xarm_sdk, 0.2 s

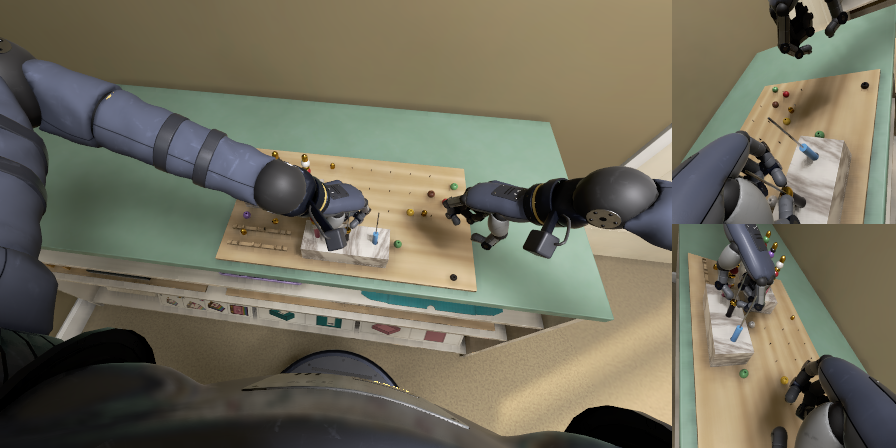R 409 -186 128, -6 5 -100, 67 74 -1, 15, tips 18 26 107, 17 68 107, 7 44 74, -10 40 66, -22 39 59. L 404 28 91, -4 -5 -100, -71 70 0, 4, tips 18 -33 106, 18 -58 108, 6 -45 63, -10 -42 56, -22 -41 51. Base. Head 8 60. Camera 116 9 608, 50 7 -86, 14 -99 0
right.set_servo_cartesian([409.2, -185.9, 128.3, -179.7, -4.3, 138.0])
right.set_gripper_position(137)
right.move_thumb(17.7, 25.6, 106.5)
right.move_index(17.3, 68.2, 107.4)
right.move_middle(6.5, 43.9, 74.1)
right.move_ring(-9.7, 40.0, 66.0)
right.move_little(-21.5, 38.9, 59.5)
left.set_servo_cartesian([403.7, 27.6, 91.3, -179.9, -3.7, -134.5])
left.set_gripper_position(33)
left.move_thumb(18.2, -32.8, 106.2)
left.move_index(18.4, -58.2, 108.1)
left.move_middle(6.3, -44.8, 62.9)
left.move_ring(-9.7, -41.6, 56.4)
left.move_little(-21.9, -41.4, 51.0)
base.move(0.0, 0.0, 0.0)
head.move(8.2, 59.8)

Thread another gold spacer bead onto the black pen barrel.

right.set_servo_cartesian([415.1, -153.7, 98.1, -180.1, -4.0, 131.0])
right.set_gripper_position(138)
right.move_thumb(17.6, 25.5, 106.6)
right.move_index(17.3, 68.3, 107.3)
right.move_middle(6.5, 43.5, 73.6)
right.move_ring(-9.8, 40.0, 65.9)
right.move_little(-21.4, 38.9, 59.5)
left.set_servo_cartesian([406.4, 30.9, 97.2, -179.9, -3.7, -134.5])
left.set_gripper_position(97)
left.move_thumb(18.2, -27.8, 106.2)
left.move_index(17.4, -65.2, 108.1)
left.move_middle(6.3, -44.8, 64.9)
left.move_ring(-9.7, -41.7, 57.4)
left.move_little(-21.9, -40.4, 52.0)
